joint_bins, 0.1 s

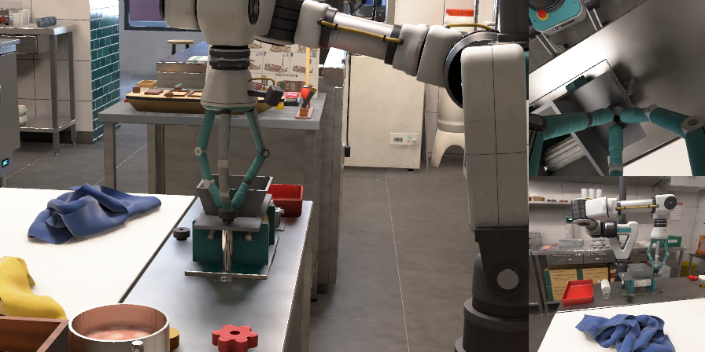R joints 108 6 -88 92 -79 93 -131, 423 144 967, 0 0 -100, 80 60 0, 9, tips 0 -11 200, 9 6 199, -10 5 199. Torso joints 266. Base. Camera 83 1391 1309, 22 -95 -23, -97 -23 2

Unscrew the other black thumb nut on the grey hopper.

129 128 129 128 129 129 128 19 128 128 128 128 128 128 128 128 128 128 128 128 128
